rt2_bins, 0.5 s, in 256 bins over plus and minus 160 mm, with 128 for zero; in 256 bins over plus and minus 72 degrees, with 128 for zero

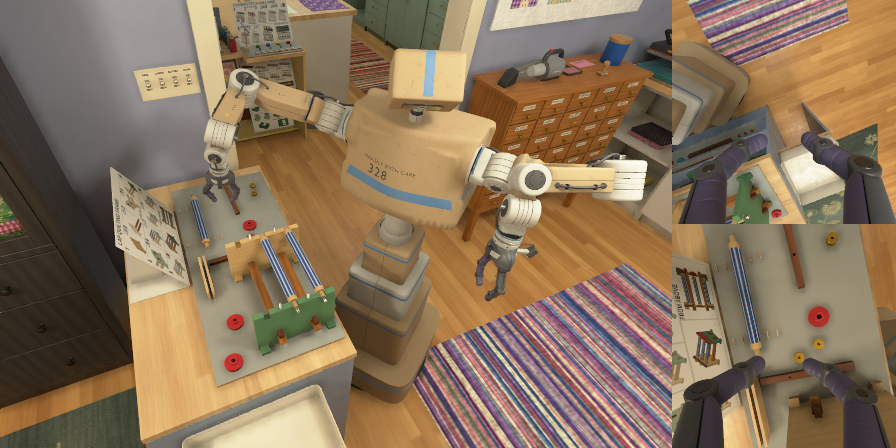R 329 -531 222, -11 -22 -97, -65 76 -10, 39, tips 0 -28 146, 0 28 146. L 319 352 319, 17 0 -99, 79 60 14, 34, tips 0 26 146, 0 -25 147. Base. Camera 1054 324 1116, -63 -35 -69, -51 86 3

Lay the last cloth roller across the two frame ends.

0 127 106 106 125 113 78 200 128 130 128 128 126 128 128 128 128 128 128 128 185 128 128 128 128 128 128 128 128 128
